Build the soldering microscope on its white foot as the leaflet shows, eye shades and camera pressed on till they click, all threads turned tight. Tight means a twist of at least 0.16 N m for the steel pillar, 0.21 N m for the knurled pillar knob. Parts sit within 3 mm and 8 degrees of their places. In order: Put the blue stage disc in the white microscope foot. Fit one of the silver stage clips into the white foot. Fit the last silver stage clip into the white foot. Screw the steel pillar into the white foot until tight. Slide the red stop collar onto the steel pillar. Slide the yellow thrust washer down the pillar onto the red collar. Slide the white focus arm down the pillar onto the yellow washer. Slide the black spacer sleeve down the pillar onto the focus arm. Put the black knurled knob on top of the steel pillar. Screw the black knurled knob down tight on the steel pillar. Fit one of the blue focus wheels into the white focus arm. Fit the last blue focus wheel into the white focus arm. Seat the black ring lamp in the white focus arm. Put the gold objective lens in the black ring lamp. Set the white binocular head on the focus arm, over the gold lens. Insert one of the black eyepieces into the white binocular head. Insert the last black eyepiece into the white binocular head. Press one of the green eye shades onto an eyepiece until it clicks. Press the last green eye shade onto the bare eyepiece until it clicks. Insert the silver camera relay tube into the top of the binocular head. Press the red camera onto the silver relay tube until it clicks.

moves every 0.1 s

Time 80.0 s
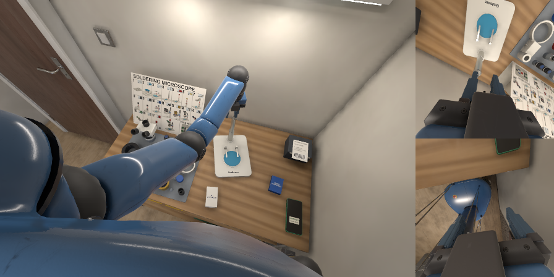C559 R558703243501600505596500471094e524626170 L521677387500600503400500491032e481628317

L452508492505498502505
L451515491506497502500
L452518491507496502500
L454520492508496502500
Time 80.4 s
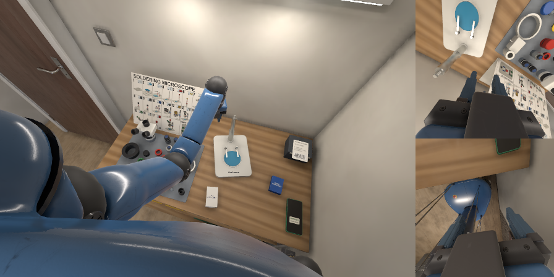C559 R558703243501600505596500471094e524626170 L500682383497599512401499486037e469641305

L455521492508496502504
L455522491508495502500
L455522491509495503500
L455522492509496503500
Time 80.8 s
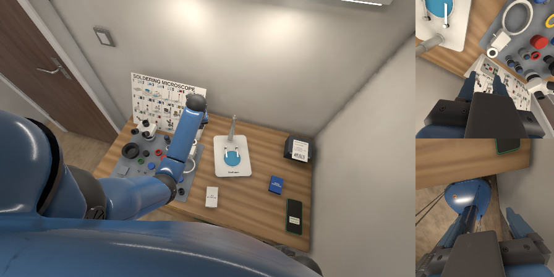C559 R558703243501600505596500471094e524626170 L479692379493597525402498479041e459649290

L455522492509496502504
L455521492509496502500
L455521491509495503503
L455522491509495502500
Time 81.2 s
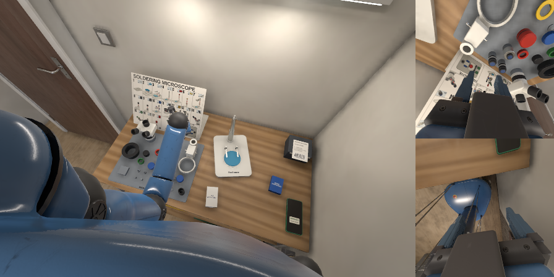C559 R558703243501600505596500471094e524626170 L459701375487592537404498472048e452653275

L455521492509496502500
L455522492508496503500
L456523491508496502503
L459526491508496502500
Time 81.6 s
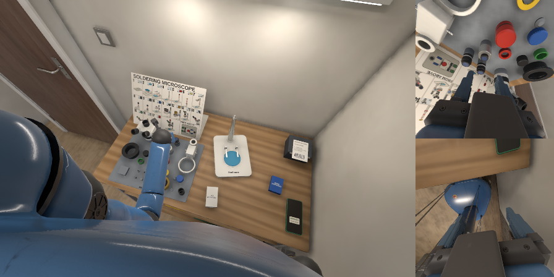C559 R558703243501600505596500471094e524626170 L439711371482586547406499466051e449655264

L463530493508496502500
L475533496505497502500
L488532497502498501500
L496519499
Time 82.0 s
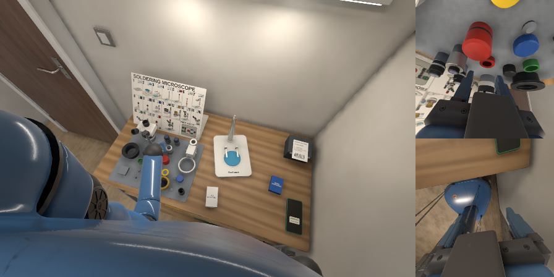C559 R558703243501600505596500471094e524626170 L428725369478582553407500462051e449655262

L499506500
hold
hold
L501507499
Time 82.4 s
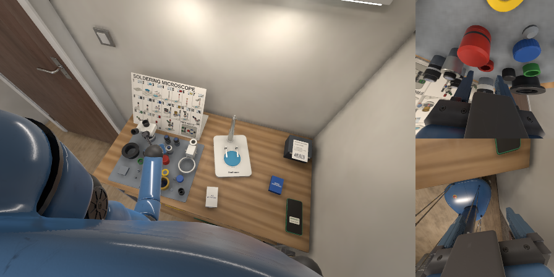C559 R558703243501600505596500471094e524626170 L427727369478582553408500462051e449655262

L502514499
L501514500
L500511501
L500506500
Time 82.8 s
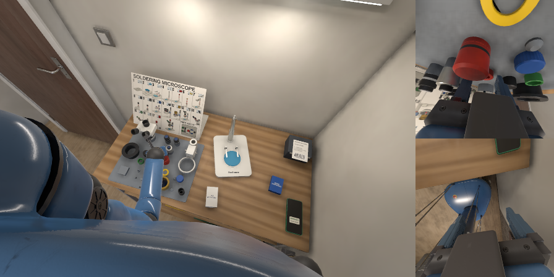C559 R558703243501600505596500471094e524626169 L428733369478582553408500462051e449655264

hold
hold
L500500500501501500477
hold
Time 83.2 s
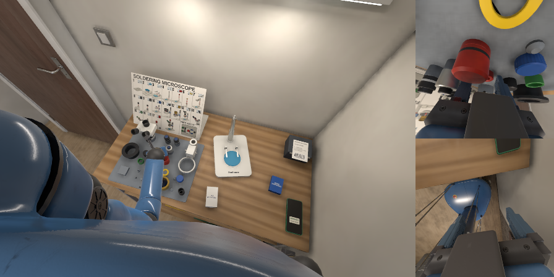C559 R558703243501600505596500471094e524626170 L428733369478582554407500463051e449655264

L500500500
hold
hold
hold
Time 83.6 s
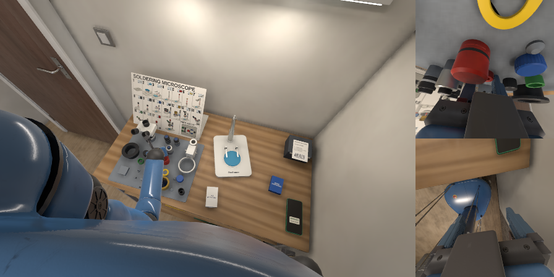C559 R558703243501600505596500471094e524626170 L428733369479582554407500463036e449655264

hold
hold
L501485501
L504471503
L513467509499499500500
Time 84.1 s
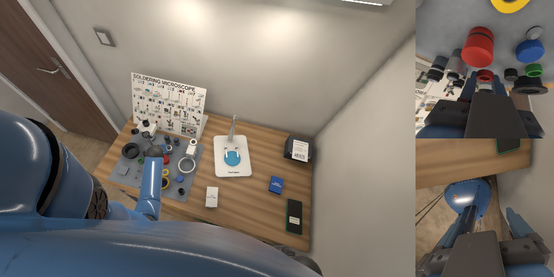C559 R558703243501600505596500471094e524626170 L429725370478582554407500463036e449655262

L523467516
L529468522500499500500
L532469523500499500500
L535471520500499500500
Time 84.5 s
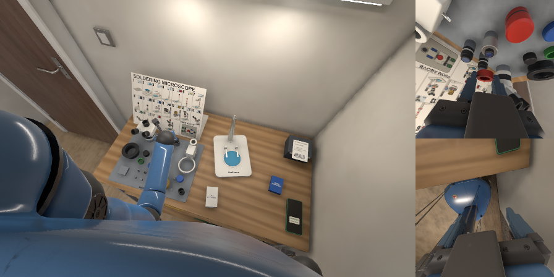C559 R558703243501600505596500471094e524626169 L442711379477582553408500461036e450654268

L537473517
L541476511
L544478505500499500500
L545480503
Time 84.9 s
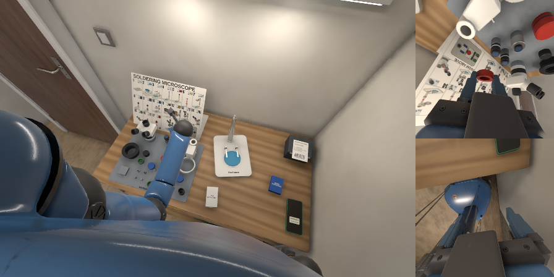C559 R558703243502600505596500471094e524626170 L461700383476581553409499459036e453653275

L546480504
L546480504
L545480504
L545480504
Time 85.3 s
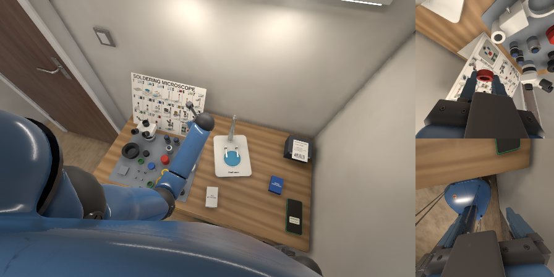C559 R558703243501600505596500471094e524626169 L482691385476581553409499459036e459652282

L545480503
L546479503
L546480504
L545480504
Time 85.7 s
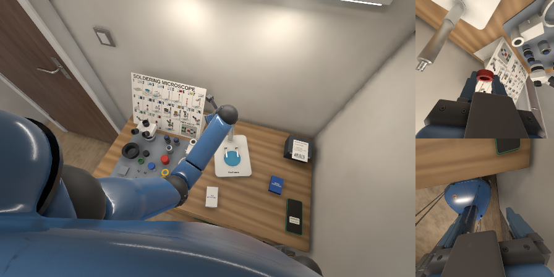C559 R558703243502600505596500471094e524626170 L502682387476581553409499459036e469647290

L545480504
L545479504500499499500
L544481503
L537490502500500500500
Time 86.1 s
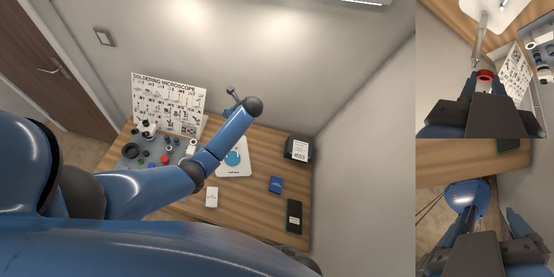C559 R558703243501600505596500471094e524626169 L522674389476582553409500458036e482640298

L528498502
L516501501
hold
hold
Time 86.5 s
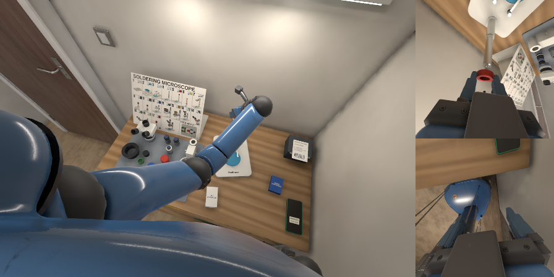C559 R558703243501600505596500471094e524626169 L528674389476582553409500459036e487636301

hold
hold
L499507502
L498515503
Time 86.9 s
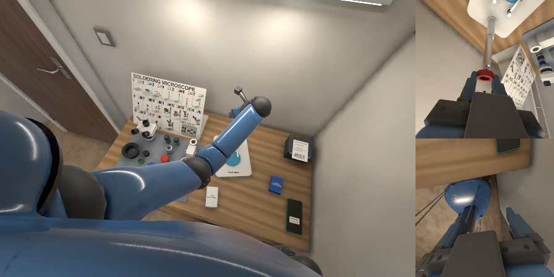C559 R558703243501600505596500471094e524626170 L527677390476582553409500459036e487636301

L498516502
L499515500
L500519500
L500524500
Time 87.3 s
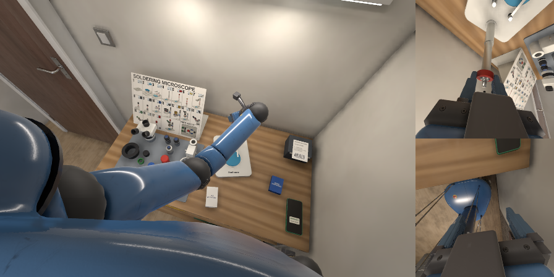C559 R558703243501600505596500471094e524626170 L527685390476582553409500459036e487636301

L500526500
L500527500
L500527500
L500526500
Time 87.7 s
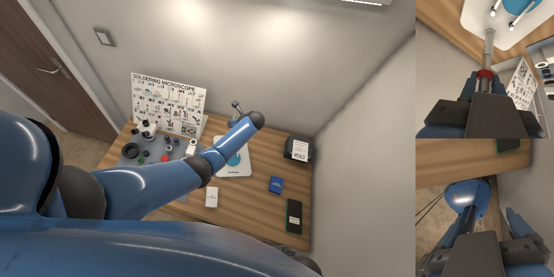C559 R558703243501600505596500471094e524626170 L527698390476581553409499459036e487636301

L500525500
L500524500
L500518500
L500510500
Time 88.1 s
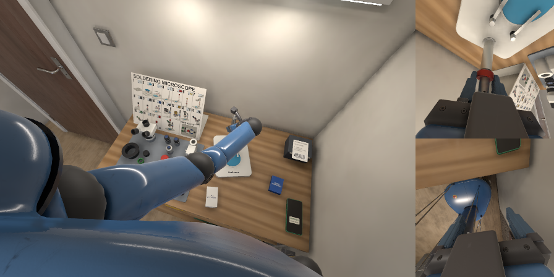C559 R558703243501600505596500471094e524626170 L527707390476581553409500459036e489633304

L500505500
hold
hold
L500501500499500500500
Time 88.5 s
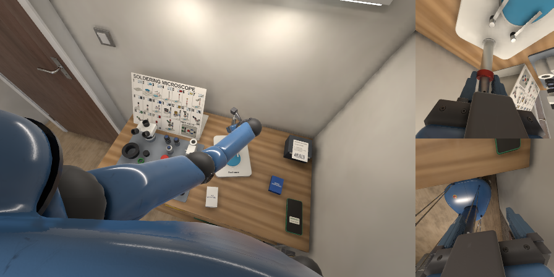C559 R558703243501600505596500471094e524626170 L527707390476581553409500459036e490633304

hold
L500501500500500500511
hold
hold
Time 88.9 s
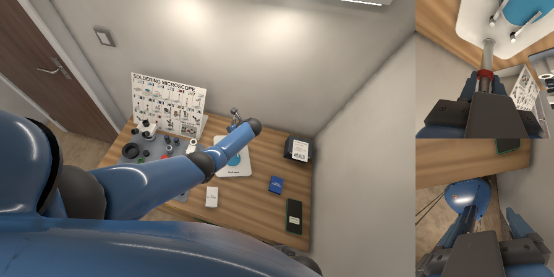C559 R558703243501600505596500471094e524626170 L527707390476581553409500459036e490633304

hold
hold
hold
L500499500
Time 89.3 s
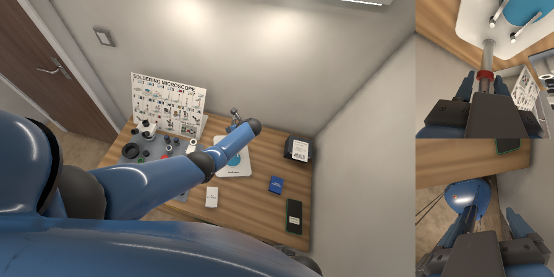C559 R558703243501600505596500471094e524626169 L527708390476582553409500459047e490633304

hold
hold
hold
L505497487
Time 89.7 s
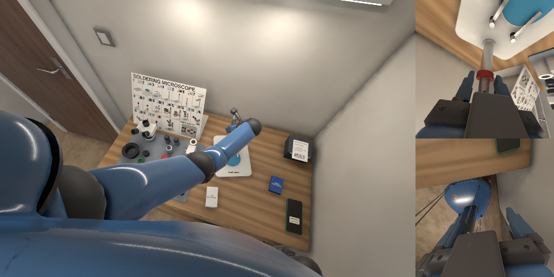C559 R558703243501600505596500471094e524626170 L527707389476582553409500459047e490633304

L509495475500499500500
L500495470499494499500
L487496470499488498500
L477499473499484498500
